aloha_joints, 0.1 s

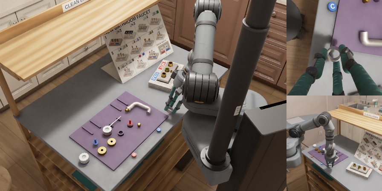R joints -58 86 54 126 59 24 -96, 402 103 50, 2 35 -94, 3 94 35, 32. Torso joints 881. Base. Camera -472 540 1072, 68 -23 -70, -32 -95 0
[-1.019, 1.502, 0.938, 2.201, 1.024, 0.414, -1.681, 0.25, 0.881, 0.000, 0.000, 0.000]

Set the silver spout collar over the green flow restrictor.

[-0.763, 1.166, 0.795, 2.270, 0.896, 0.380, -1.345, 0.16, 0.881, 0.000, 0.000, 0.000]
